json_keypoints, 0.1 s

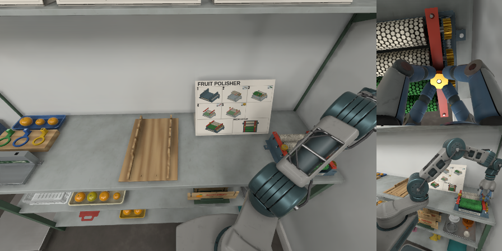R 440 -502 92, 0 0 -100, -79 -61 0, 21, tips 0 -21 156, 21 0 156, 0 19 156, -19 0 156. Base. Camera 19 159 719, 68 -4 -73, -5 -100 0
{"arm": {"points": [439.7, -501.6, 211.8, 456.6, -489.4, 91.8, 424.0, -514.5, 91.7], "thumb": [0.0, -20.8, 155.5], "index": [20.7, 0.0, 155.8], "middle": [0.0, 19.4, 155.6], "ring": [-19.5, 0.0, 156.0]}, "base": [0.0, 0.0, 0.000]}

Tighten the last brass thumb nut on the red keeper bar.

{"arm": {"points": [441.9, -500.7, 212.6, 454.6, -496.5, 92.6, 430.1, -505.9, 92.6], "thumb": [0.0, -0.5, 144.1], "index": [-12.2, 0.0, 133.8], "middle": [0.0, -12.6, 134.6], "ring": [13.4, 0.0, 134.1]}}
